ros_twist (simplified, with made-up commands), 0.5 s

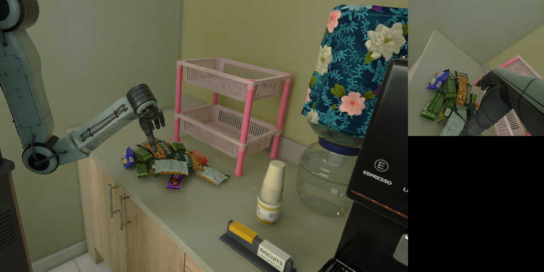R 396 -231 179, 31 -11 -95, 83 51 21, 115, tips 19 -13 148, 27 125 149, 5 126 150, -16 126 145. Base. Camera -464 -733 632, 86 31 -40, 37 -93 8

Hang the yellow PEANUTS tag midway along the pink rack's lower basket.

twist: {linear: {x: 0.000, y: 0.000, z: 0.000}, angular: {x: 0.00, y: 0.00, z: 0.00}}
gripper: {position: 0.115}
thumb: {thumb_x: 0.000, thumb_y: 0.000, thumb_z: 0.000}
index: {index_x: 0.000, index_y: 0.000, index_z: 0.000}
middle: {middle_x: 0.000, middle_y: 0.000, middle_z: 0.000}
ring: {ring_x: 0.000, ring_y: 0.000, ring_z: 0.000}
cmd_vel: {linear: {x: 0.001, y: 0.000}, angular: {z: -0.328}}
